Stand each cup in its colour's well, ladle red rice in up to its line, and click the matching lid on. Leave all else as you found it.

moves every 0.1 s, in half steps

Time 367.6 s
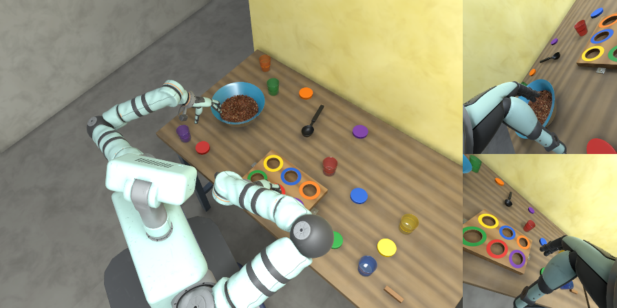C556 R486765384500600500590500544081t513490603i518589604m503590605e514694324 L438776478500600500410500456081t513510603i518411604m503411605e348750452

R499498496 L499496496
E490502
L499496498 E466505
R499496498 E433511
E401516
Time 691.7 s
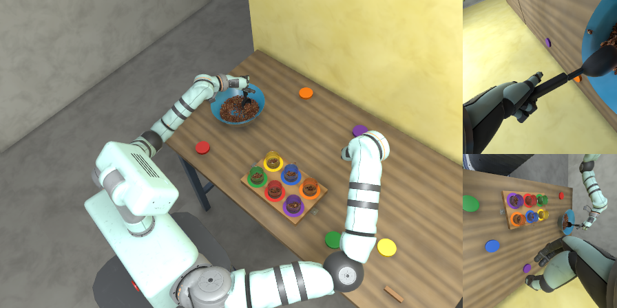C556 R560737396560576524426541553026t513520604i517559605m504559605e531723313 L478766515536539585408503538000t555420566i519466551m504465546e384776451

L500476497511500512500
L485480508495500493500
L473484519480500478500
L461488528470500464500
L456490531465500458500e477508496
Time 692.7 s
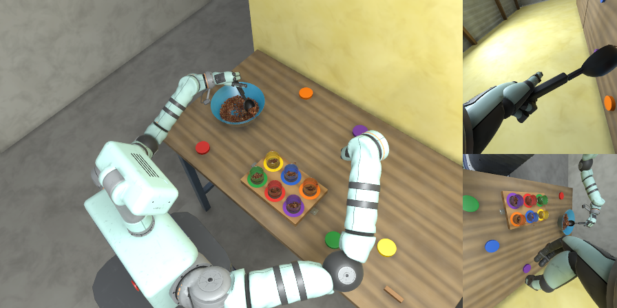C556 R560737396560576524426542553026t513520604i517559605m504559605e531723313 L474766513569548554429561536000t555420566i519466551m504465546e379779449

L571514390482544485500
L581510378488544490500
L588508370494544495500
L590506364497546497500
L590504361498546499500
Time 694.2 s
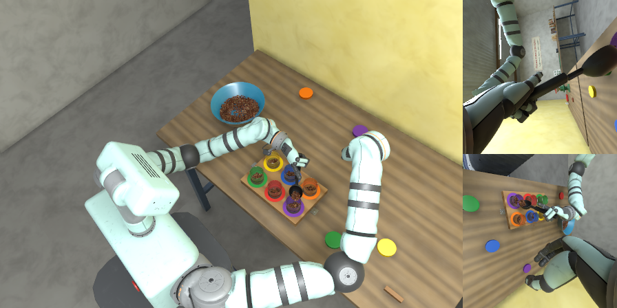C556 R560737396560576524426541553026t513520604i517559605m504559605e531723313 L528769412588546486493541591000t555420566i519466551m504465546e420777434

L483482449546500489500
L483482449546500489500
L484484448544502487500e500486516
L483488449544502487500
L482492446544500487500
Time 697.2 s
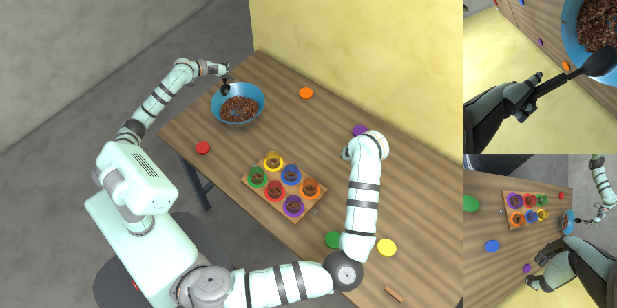C556 R560737396560576524426542553026t513520604i517559605m504559605e531723313 L459758530537536585409496541000t555420566i519466551m504465546e370765458

L478498539
L491498511
L498496499500498500500
L500496497500498500500
hold
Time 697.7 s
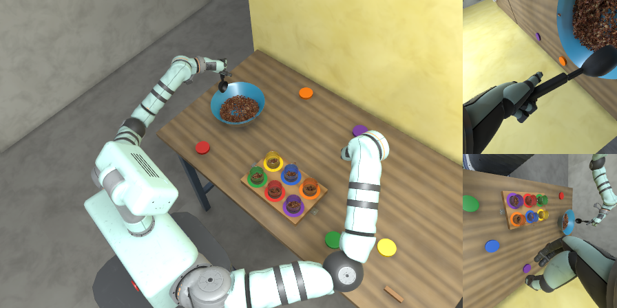C556 R560737396560576524426541553026t513520604i517559605m504559605e531723313 L457759533534537586408497538000t555420566i519466551m504465546e371764459

hold
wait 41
L498496477500506500500
L497500453500514500500
L496514439500518500500
L497532438500518500500
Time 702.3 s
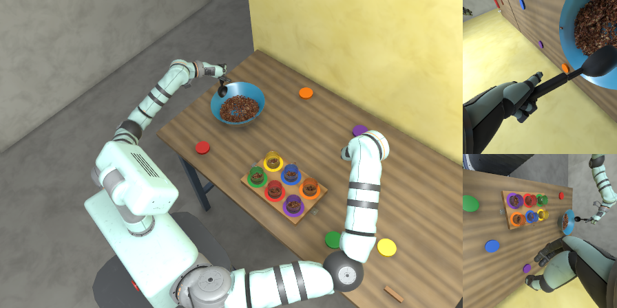C556 R560737396560576524426541553026t513520604i517559605m504559605e531723313 L457760525541537583411496545000t555420566i519466551m504465546e366766457

L499554455502514501500
L502568473502508501500
L507568482
L508558484500498500500
L511540478502492501500e515536476
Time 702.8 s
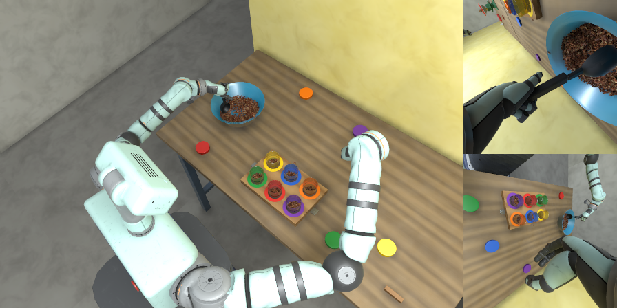C556 R560738396560576524426541553026t513520604i517559605m504559605e531723313 L458777517546536581414496551000t555420566i519466551m504465546e363775450

L515526473500486500500
L517514473498478499500
L520504473497472497500
L524498478497472495500
L527496486494478492500
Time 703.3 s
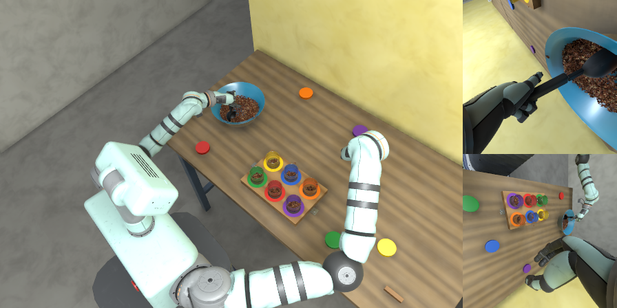C556 R560737396560576524426541553026t513520604i517559605m504559605e531723313 L463782511529537588405498532000t555420566i519466551m504465546e372786441

L528498495491492490500
L526500503487504484500
L517496511485512477500
L507494516481516473500
L497486516479512472500
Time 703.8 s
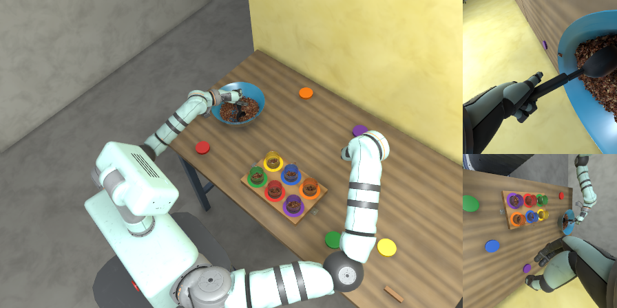C556 R560737396560576524426541553026t513520604i517559605m504559605e531723313 L469782513539543581408517535000t555420567i519466551m504465546e375784444

L493478512482504475500
L496466502488502483500
L501456496494500492500e509494508
L499446502e513488513
L494444511500500497500e506478521
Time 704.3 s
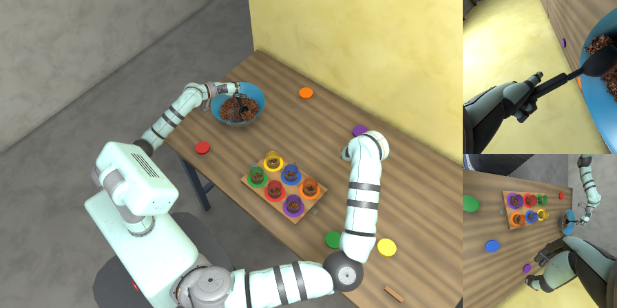C556 R560738396560576524426541553026t513520604i517559605m504559605e532723313 L469773515546546576412533534000t555420566i519466551m504465546e374781447

L483450520492502491500e498476522
L477458525484504482500
L485474511479508475500
L505488491473514473500
L535500464474522475500
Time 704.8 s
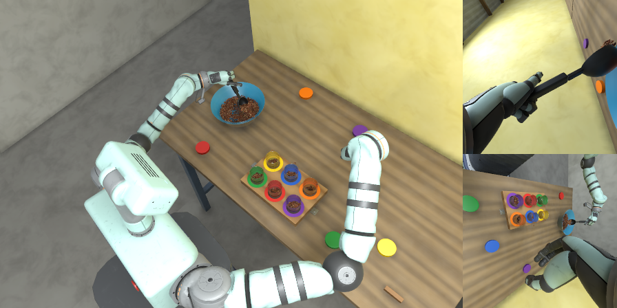C556 R560737396560576524426542553026t513520604i517559605m504559605e532723313 L466765518559548565421553533000t555420566i519466551m504465546e373777450

L563506440478528479500
L582510423484534484500
L594510412486536488500
L599508406491536492500
L600506401495536496500
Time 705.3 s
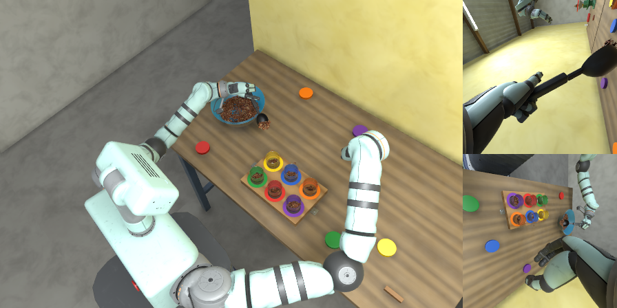C556 R560738396560576524426542553026t513520604i517559605m504559605e532723313 L490768496581547536442568544000t555420566i519466551m504465546e389781446

L600502399498536499500
L600502396500536500500
L600502393500536500500
L601502391499536502500
L599502390499536502500
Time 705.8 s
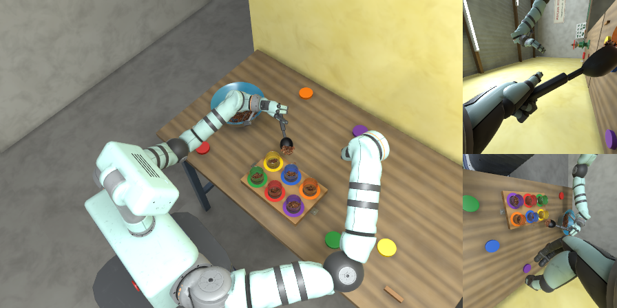C556 R560737396560576524426542553026t513520604i517559605m504559605e532723313 L519770467588546506460569561000t555420566i519466551m504465546e412777441

L595502389502534501500
L585500394507530501500
L569496401514526499500
L545494415524518499500
L524490431534510497500
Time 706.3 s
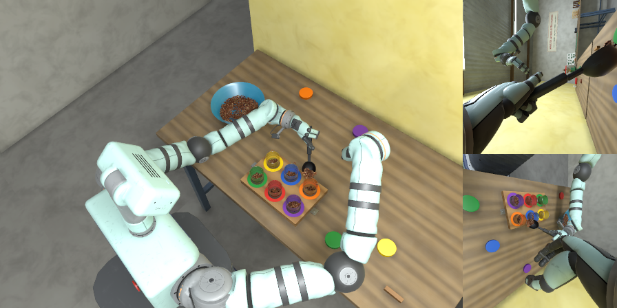C556 R560738396560576524426541553026t513520604i517559605m504559605e532723313 L541771439588547488478561576000t555420566i519466551m504465546e433765432

L505484444539504496500
L494482451542502496500
L489480454542500493500e484510510
L490482455542500493500e482500522
L490484453541502495500e489496519
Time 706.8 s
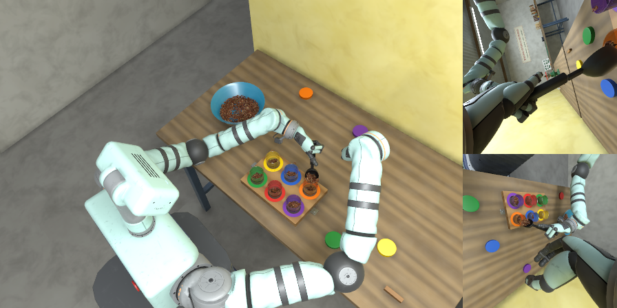C556 R560737396560576524426541553026t513520604i517559605m504559605e531723313 L541767425590544505481527594000t555420566i519466551m504465546e429768433

L490486453539502496500
L490488453541500495500
L490492453539500494500
L490496453539500494500
L490498450541502495500
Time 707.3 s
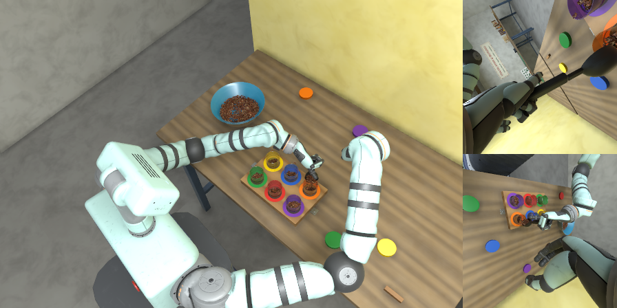C556 R560738396560576524426541553026t513520604i517559605m504559605e532723313 L539765413592534520482491598000t555420566i519466551m504465546e428769435

L490504450539502496500
L491506451539500496500e509498492
L492504457535500495500e511488499
L491498467529500496500e508488499
L485482493518498497500
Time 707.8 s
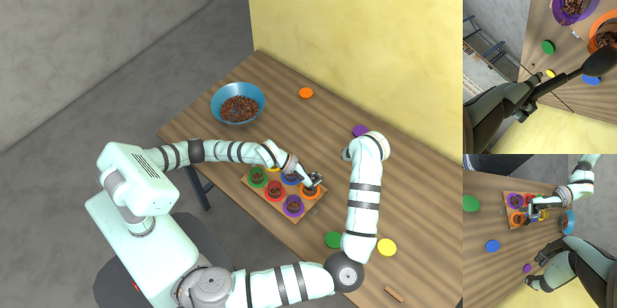C556 R560737395560576524426541553026t513520604i517559605m504559605e531723313 L538766401593522530481458589000t555420566i519466551m504465546e430768433

L478466523504492498500
L464464561494486498500
L452470592490482497500
L439480613487476497500e436516546
L432486623487474497500e427520541
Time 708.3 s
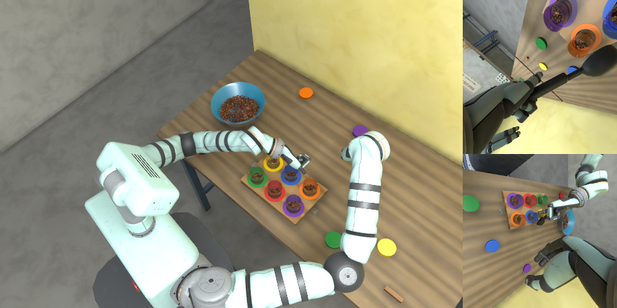C556 R560738396560576524426541553026t513520604i517559605m504559605e531723313 L527759420588521542468462587000t555420566i519466551m504465546e420769443

L428490627487472494500
L426492626488472495500
L425494628488472495500
L424494629488470495500e421506526
L424494629488470495500e425504518
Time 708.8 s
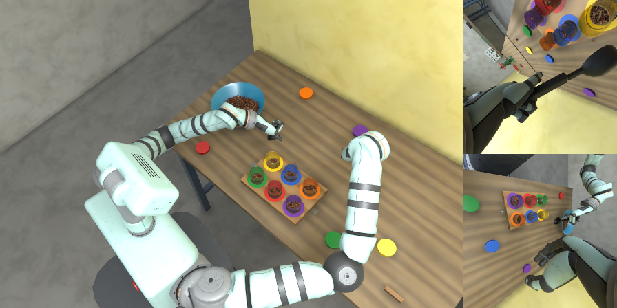C556 R560737396560576524426541553026t513520604i517559605m504559605e532723313 L507758455576524561445474579000t555420566i519466551m504465546e397771453

L422496628489470494500e429498516
L419496628489472494500e430494515
L419498628488472495500e437490513
L419496628488470495500e444486511
L418496627488470495500e451484509
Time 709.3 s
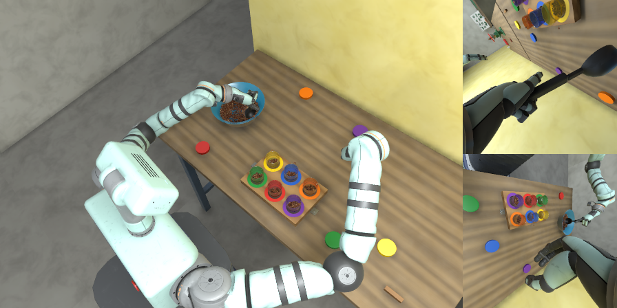C556 R560737396560576524426541553026t513520604i517559605m504559605e532723313 L485758492559529576424486564000t555420566i519466551m504465546e378768457

L416498626490470497500e458482507
L416498623490472497500e468482507
L417500618488472495500
L425500609490474497500
L441498583494480498500
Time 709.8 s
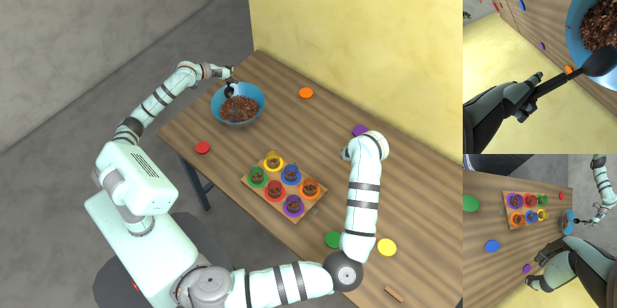C556 R560737396560576524426541553026t513520604i517559605m504559605e531723313 L462758526540536585410495544000t555420566i519466551m504465546e368762459

L461498553496486499500
L481498523497492500500
hold
hold
hold
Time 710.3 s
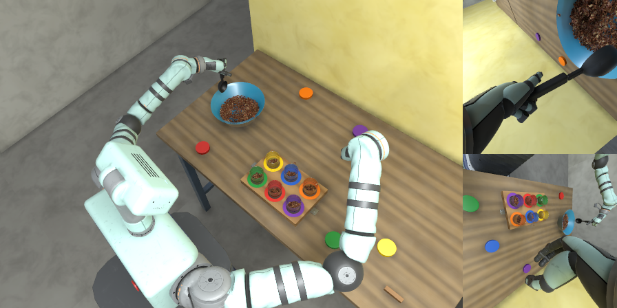C556 R560737396560576524426541553026t513520604i517559605m504559605e531723313 L456759533534537586408496538000t555420566i519466551m504465546e368761460

L500496497501500498500
hold
hold
hold
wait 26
L500496497500498500500
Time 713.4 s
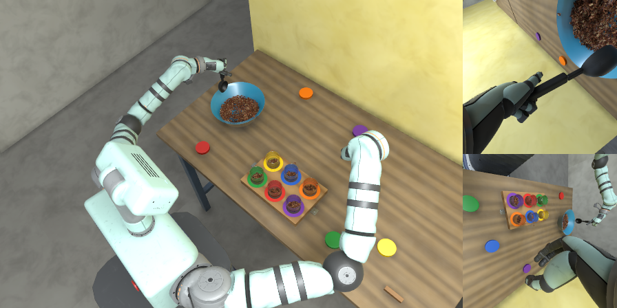C556 R560737396560576524426541553026t513520604i517559605m504559605e531723313 L457759533534537586408497538000t555420566i519466551m504465546e368761460

L497496497500492500500
L494500495500484500500
L492510494500476500500
L491522495500472500500
L494542495502478501500
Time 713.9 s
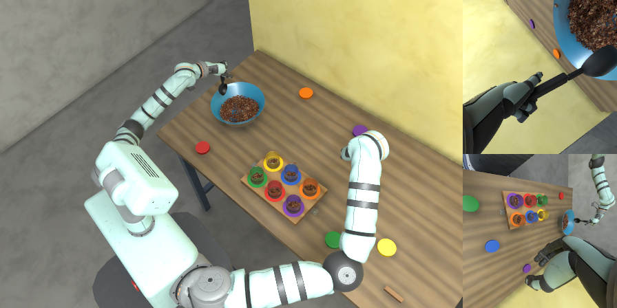C556 R560737396560576524426542553026t513520604i517559605m504559605e531723313 L454763533518537591402497520000t555420566i519466551m504465546e369765458

L499560494502486501500
L505566494502494501500
L511562493
L520548491502504501500
L529534487500508500500e522510495
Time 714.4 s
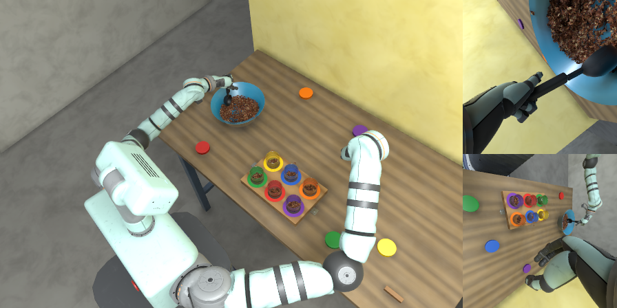C556 R560737396560576524426542553026t513520604i517559605m504559605e531723313 L458779532515536592402495518000t555420566i519466551m504465546e372774453

L536518485500514500500e520498504
L542508481500520500500e515484513
L543500476498522499500e513478516
L542498475497522497500
L537496471495518496500
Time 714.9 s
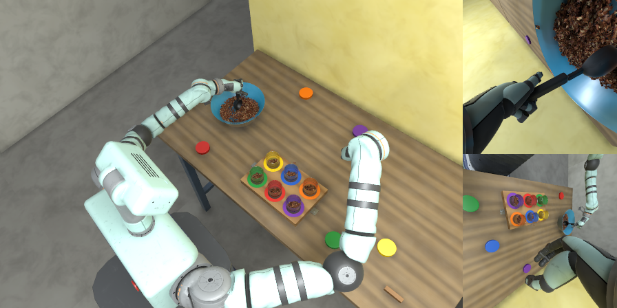C556 R560737396560576524426542553026t513520604i517559605m504559605e531723313 L470782526532537587406497535000t555420566i519466551m504465546e375771455

L531496469495514493500
L527496468494510492500
L520496470491506490500
L512498473489500485500
L502498478486496483500
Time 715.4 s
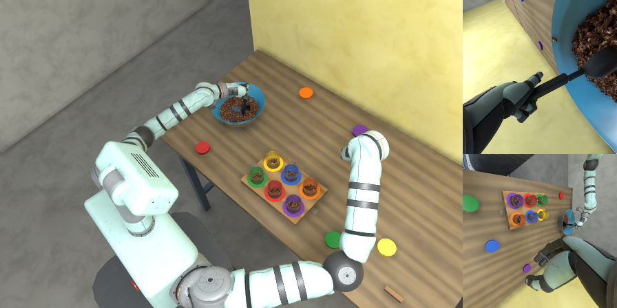C556 R560737396560576524426541553026t513520604i517559605m504559605e531723313 L476782519540540582409509540000t555420567i519466551m504465546e376772454

L492494488481496479500
L488490495479496475500
L489480501482498477500
L493470502486500483500
L497458500492500491500
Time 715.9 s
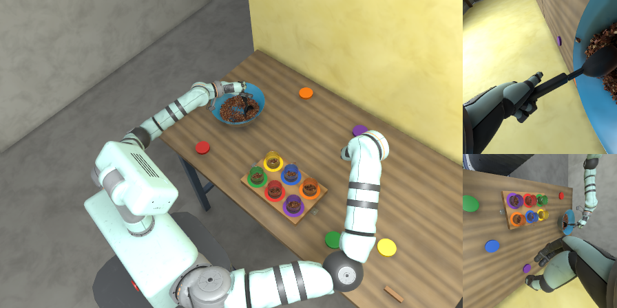C556 R560737396560576524426542553026t513520604i517559605m504559605e531723313 L474778519546545576412531535000t555420567i519466551m504465546e373772454

L496448499e505492507
L488444505498500496500e499488510
L478446513494500492500
L472456518486502483500
L471470513479506475500
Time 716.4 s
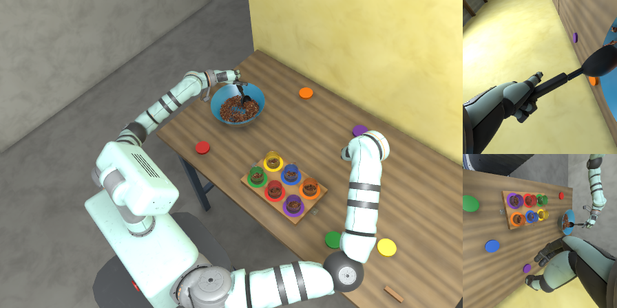C556 R560737396560576524426541553026t513520604i517559605m504559605e532723313 L470766522552547572416542533000t555420566i519466551m504465546e370768456

L486488491473516473500
L507498467472526474500
L530504436477534478500
L548510415480540483500
L559510401486544488500
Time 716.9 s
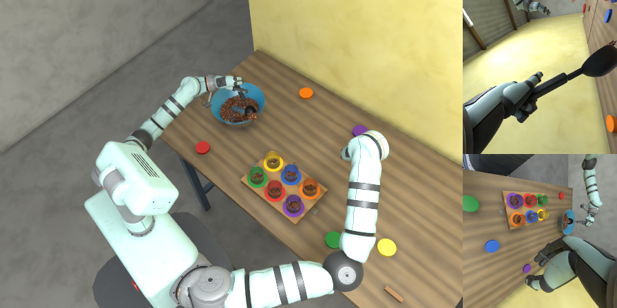C556 R560737396560576524426541553026t513520604i517559605m504559605e532723313 L477767507577548542437565542000t555420566i519466551m504465546e375775452

L565508390491546492500
L570506381494546498500
L572506376497546500500
L573506371497546500500
L574504367500548500500
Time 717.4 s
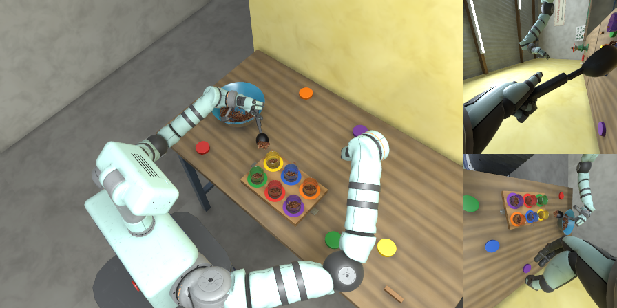C556 R560737396560576524426542553026t513520604i517559605m504559605e532723313 L497770473589546504461569561000t555420566i519466551m504465546e389779448

L571504364500546500500e573492488
L569502365502544501500e572488485
L558500371507540501500e569490482
L545500384517534498500e557492482
L525496404527522496500
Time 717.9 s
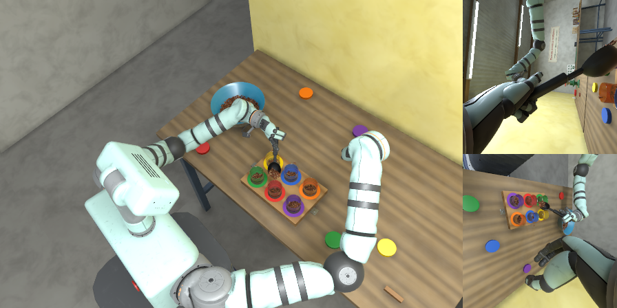C556 R560738396560576524426541553026t513520604i517559605m504559605e532723313 L513771439586547477486562577000t555420566i519466551m504465546e406777444

L507490423535514493500
L493486440539508491500
L487482450542502491500
L485482456543500489500
L486482454540500489500
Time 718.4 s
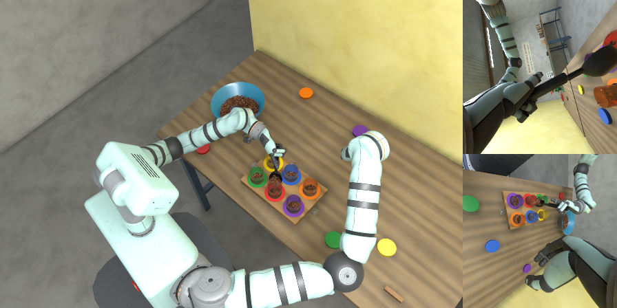C556 R560737396560576524426541553026t513520604i517559605m504559605e531723313 L511768424589545492494529595000t555420566i519466551m504465546e405778444

L486484454540500489500
L486486454540502489500
L486490454539502491500
L486492452539500491500
L484496450539500488500
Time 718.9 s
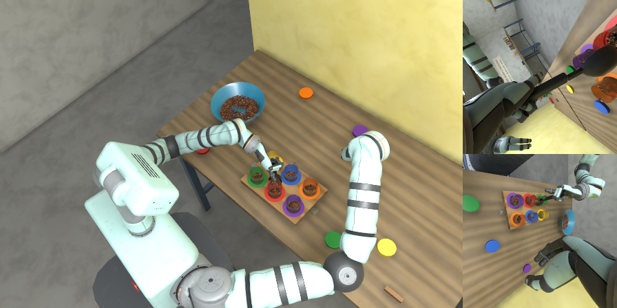C556 R560738396560576524426541553026t513520604i517559605m504559605e531723313 L508765412593536508495492600000t555420566i519466551m504465546e403777445

L484502450539502488500
L484508450539502491500
L486508452539500491500
L486502460533500491500
L487492471526500493500
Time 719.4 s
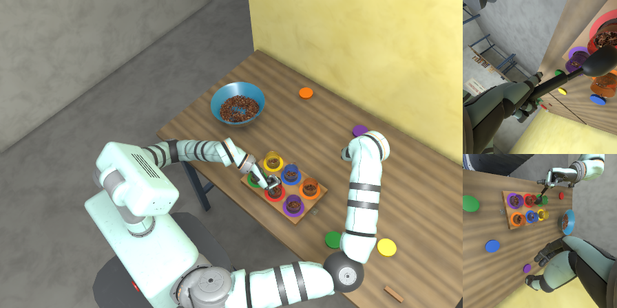C556 R560738396560576524426541553026t513520604i517559605m504559605e531723313 L505766400596522518493459591000t555420566i519466551m504465546e405779443

L487476503514494496500e504496501
L485464540500488497500e491492514
L477466580491482498500e465490526
L469474609486474498500e444492529
L463482628485470496500e431496526
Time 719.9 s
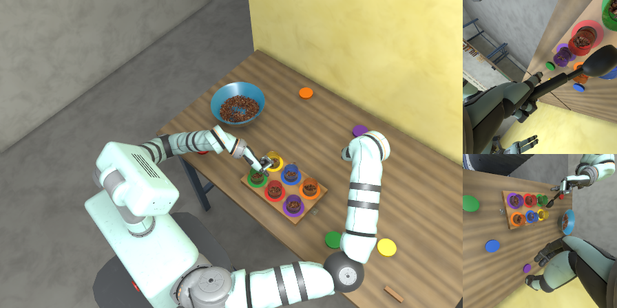C556 R560737396560576524426541553026t513520604i517559605m504559605e531723313 L499759419592521532477463590000t555420566i519466551m504465546e399777447

L460488636487466494500e427498522
L457490639485464496500e429498516
L456492640485464496500e434496510
L453494641488464495500e438494508
L452496642488464495500e448494506
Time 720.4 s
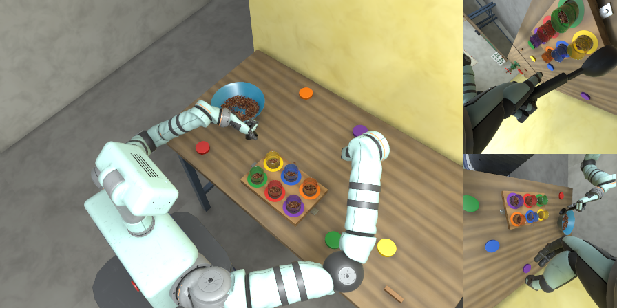C556 R560737396560576524426541553026t513520604i517559605m504559605e531723313 L487758459579523557448476582000t555420566i519466551m504465546e380775452

L449496642488464495500e456492505
L449496642487464497500e466490506
L446498643485464496500e475490505
L445498641487462494500
L443498640488462495500
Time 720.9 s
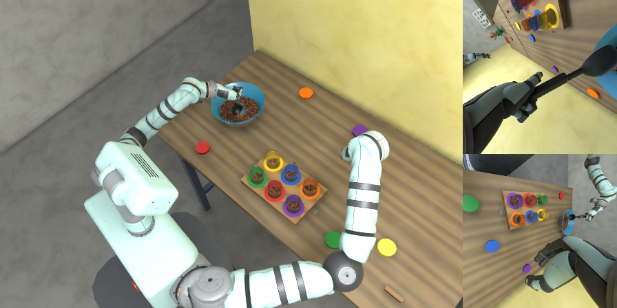C556 R560737396560576524426541553026t513520604i517559605m504559605e531723313 L472758499557529576423488562000t555420566i519466551m504465546e370772454

L440498640487464497500e500482513
L443500634487466497500
L446502624488468495500
L457500592493474496500
L471498559496482499500
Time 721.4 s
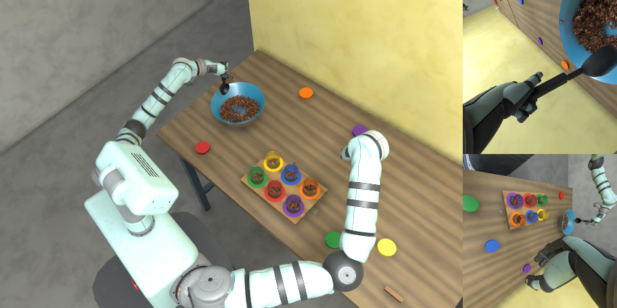C556 R560737396560576524426542553026t513520604i517559605m504559605e531723313 L458759531537536586409496541000t555420566i519466551m504465546e370766458

L485498527497490500500
L495498506
hold
hold
hold
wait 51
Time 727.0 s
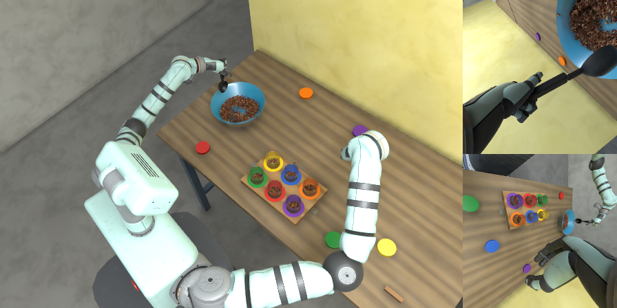C556 R560737396560576524426541553026t513520604i517559605m504559605e531723313 L457759533534537586408497538000t555420566i519466551m504465546e371765458

L504496501500490500500
L509498505500480500500
L514508509500474500500e539520491
L516522508502470501500
L515544504502476501500
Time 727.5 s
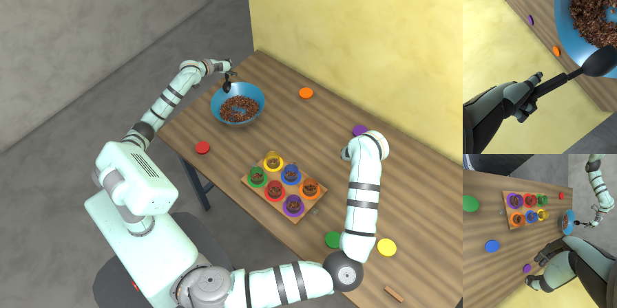C556 R560737396560576524426541553026t513520604i517559605m504559605e531723313 L459763536516537592402496519000t555420566i519466551m504465546e378769457

L510562501502486501500
L510566498
L515560494502500501500
L525548492500506500500
L533532491500512500500
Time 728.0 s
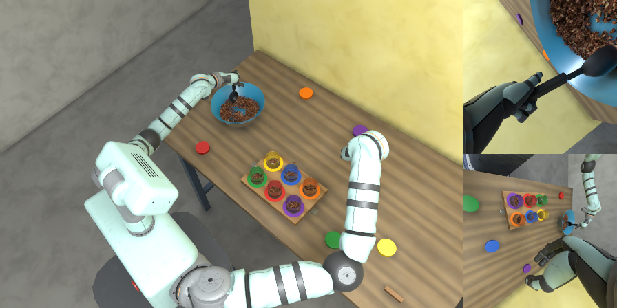C556 R560737396560576524426542553026t513520604i517559605m504559605e531723313 L465780535515537592402495518000t555420566i519466551m504465546e382775452

L543518486500520500500
L545506480498526499500
L542500478498526496500
L539498472497524495500e514486509
L531496469494518492500
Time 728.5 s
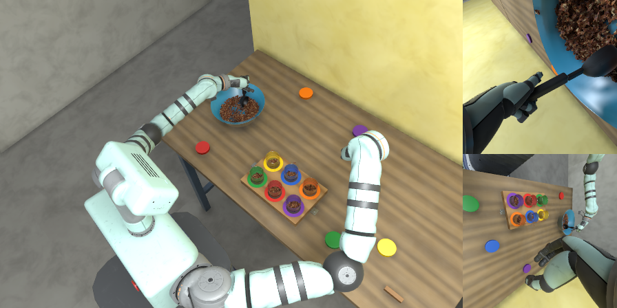C556 R560737396560576524426541553026t513520604i517559605m504559605e532723313 L477782530535537586408498538000t555420566i519466551m504465546e385770455

L524496468491512490500
L512496471489504485500
L499498476484498482500
L489494485480496478500
L484490494478494474500
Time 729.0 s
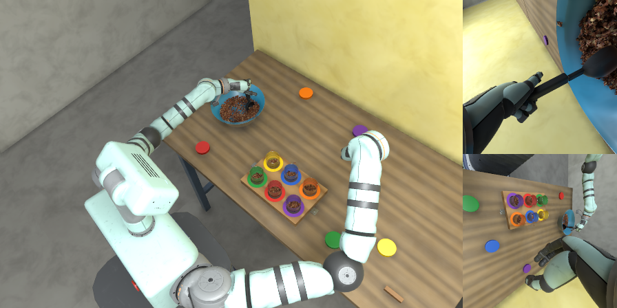C556 R560737396560576524426541553026t513520604i517559605m504559605e531723313 L478782524542543580409519538000t555420566i519466551m504465546e383773454

L487480500481496476500
L497470497486498483500
L505458491498500496500
L510448482509500510500
L509442476519500524500
